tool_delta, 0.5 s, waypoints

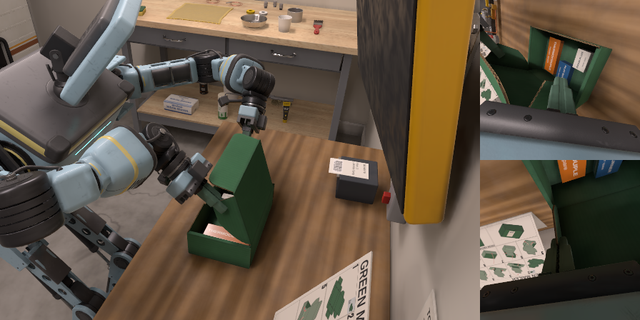R -24 626 664, 74 62 -26, 35 -1 94, 2. L 24 643 889, -20 72 -67, 20 70 69, 0. Base. Camera 803, 2 60 80, 100 -3 0

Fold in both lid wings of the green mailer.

R537498496497467501499 L518520521500501501500 B500500500
